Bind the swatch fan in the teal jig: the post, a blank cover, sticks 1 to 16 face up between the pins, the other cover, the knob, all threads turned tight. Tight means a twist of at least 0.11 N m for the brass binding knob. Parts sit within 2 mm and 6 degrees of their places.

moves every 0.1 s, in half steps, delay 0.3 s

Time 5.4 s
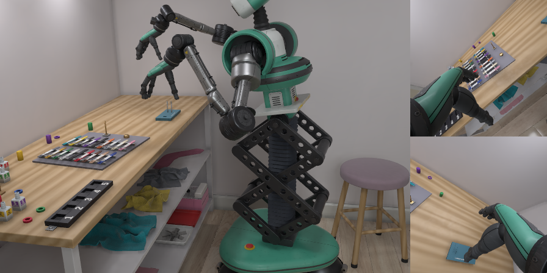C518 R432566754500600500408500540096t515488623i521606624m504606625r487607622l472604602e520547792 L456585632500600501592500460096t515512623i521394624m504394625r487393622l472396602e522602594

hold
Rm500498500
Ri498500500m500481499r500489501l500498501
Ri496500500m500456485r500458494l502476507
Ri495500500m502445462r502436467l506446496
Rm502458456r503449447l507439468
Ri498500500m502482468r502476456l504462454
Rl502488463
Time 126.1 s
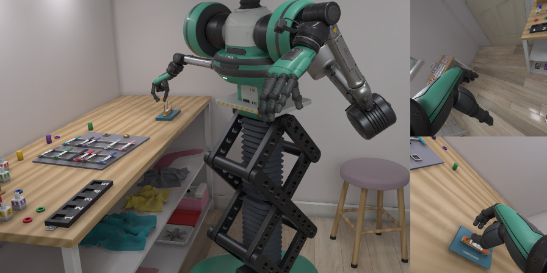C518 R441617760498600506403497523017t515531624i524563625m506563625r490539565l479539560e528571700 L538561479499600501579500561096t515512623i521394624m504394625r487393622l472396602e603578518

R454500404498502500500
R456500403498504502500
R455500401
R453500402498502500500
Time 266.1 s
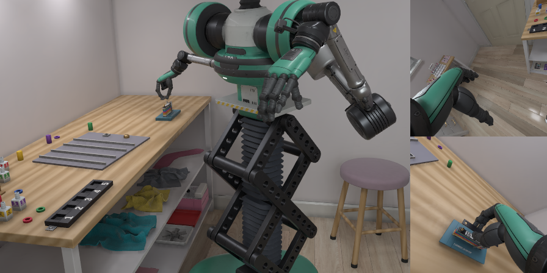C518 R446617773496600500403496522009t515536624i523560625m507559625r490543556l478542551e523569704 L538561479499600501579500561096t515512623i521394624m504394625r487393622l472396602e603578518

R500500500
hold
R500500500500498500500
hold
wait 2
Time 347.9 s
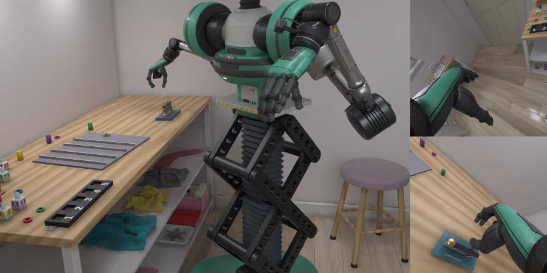C518 R438602774500600500403500525039t514520624i524573625m506574625r490540566l479539559e517565709 L538561479499600501579500561096t515512623i521394624m504394625r487393622l472396602e603578518

hold
hold
hold
hold
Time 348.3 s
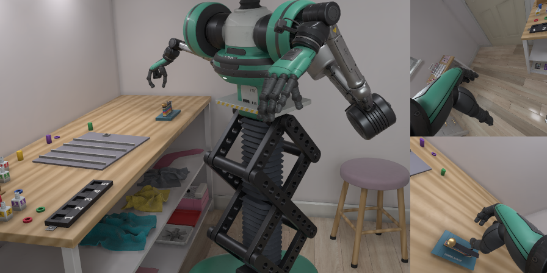C518 R438602774500600500403500525039t514520624i524573625m506574625r490540566l479539559e517565709 L538561479499600501579500561096t515512623i521394624m504394625r487393622l472396602e603578518

hold
hold
hold
hold
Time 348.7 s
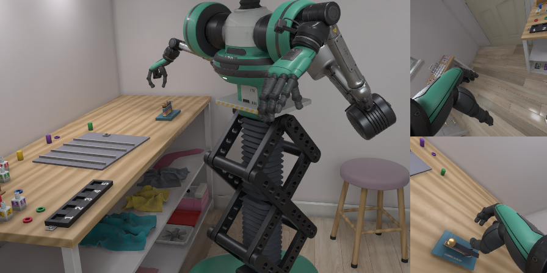C518 R438602774500600500403500525039t514520624i524573625m506574625r490540566l479539559e517565709 L538561479499600501579500561096t515512623i521394624m504394625r487393622l472396602e603578518

done
